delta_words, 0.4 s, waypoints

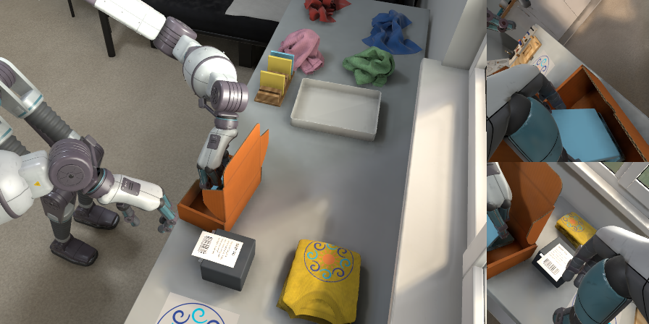R -222 891 597, 0 100 0, 100 0 -4, 44, tips 21 26 153, 30 90 154, 5 91 154. L -67 1012 811, 19 98 -11, 47 0 88, 58, tips 21 -3 154, 21 -109 154, 9 -56 78. Base. Camera 1830, 0 75 66, 100 0 0

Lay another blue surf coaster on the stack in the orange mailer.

R right 0 open 1t500500500i500500500 L right 24 down 32 near 12 tipnear 2 tipright 4 close 15t501490501i501509500m500500500
